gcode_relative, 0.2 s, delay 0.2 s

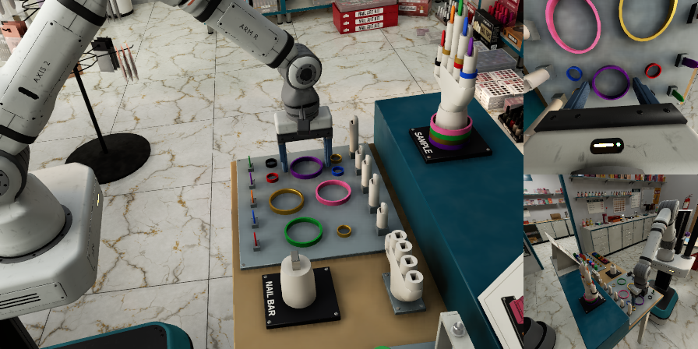R 624 58 18, 0 0 -100, -99 14 0, 80. Camera 430 -781 649, 9 79 -60, 97 -20 -12

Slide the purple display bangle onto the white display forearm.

G91 G1 X0.0 Y0.0 Z0.0 A0.0 B0.0 C0.0 S63.0
